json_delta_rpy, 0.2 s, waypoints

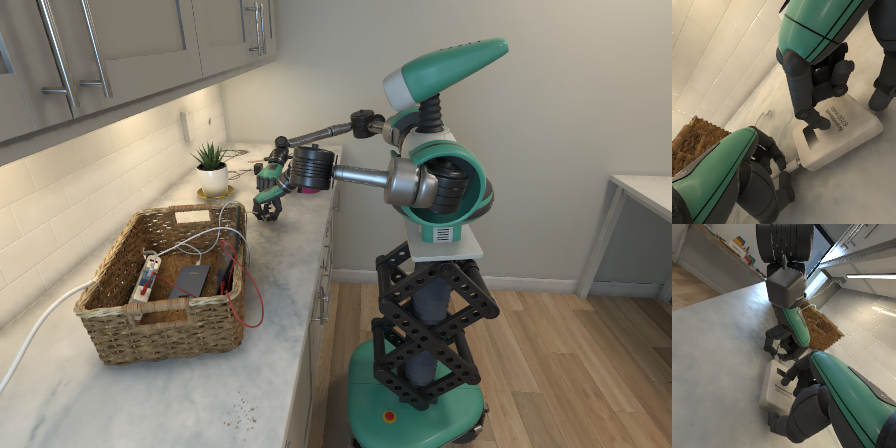R 523 -199 940, 7 31 -95, 16 93 32, 25, tips 15 19 124, 15 74 125, 7 44 74, -10 40 66, -21 39 60. L 523 -79 916, 8 19 -98, -99 -6 -10, 0, tips 17 -37 107, 20 -51 108, 6 -45 63, -10 -42 56, -22 -42 51. Base. Camera 236 1007 1494, 4 -88 -47, -100 -5 1

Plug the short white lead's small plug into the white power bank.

{"right": {"position": {"x": -0.1, "y": 0.1, "z": -11.6}, "rotation": {"roll": -1.4, "pitch": 0.6, "yaw": 0.1}, "grip": 0.25, "thumb": {"thumb_x": 0.1, "thumb_y": 0.0, "thumb_z": 0.0}, "index": {"index_x": 0.4, "index_y": -1.9, "index_z": 0.4}, "middle": {"middle_x": -0.1, "middle_y": -0.6, "middle_z": -0.4}, "ring": {"ring_x": 0.0, "ring_y": 0.1, "ring_z": 0.0}, "little": {"little_x": 0.3, "little_y": -0.1, "little_z": 0.0}}, "left": {"position": {"x": 2.3, "y": -0.9, "z": -1.0}, "rotation": {"roll": -0.2, "pitch": 0.2, "yaw": 0.0}, "thumb": {"thumb_x": 1.3, "thumb_y": -5.9, "thumb_z": -3.1}, "index": {"index_x": 0.9, "index_y": 5.6, "index_z": -3.3}, "middle": {"middle_x": 0.0, "middle_y": 0.8, "middle_z": 0.6}, "ring": {"ring_x": -0.2, "ring_y": 0.2, "ring_z": 0.0}, "little": {"little_x": 0.4, "little_y": 0.0, "little_z": -0.1}}, "base": {"forward": -0.1, "left": -0.1, "turn_left": 0.0}}
